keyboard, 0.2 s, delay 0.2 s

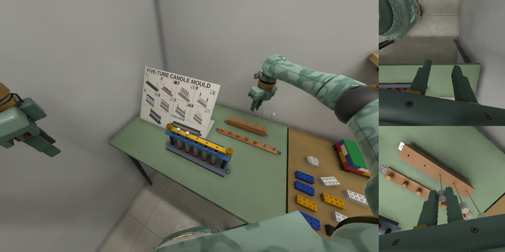R 339 423 508, 2 100 -1, 95 -1 31, 14. L -342 262 171, -1 100 0, -75 0 66, 35. Base. Camera 1380, 0 74 67, 100 0 0

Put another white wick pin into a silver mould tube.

R> r14 w1 x4
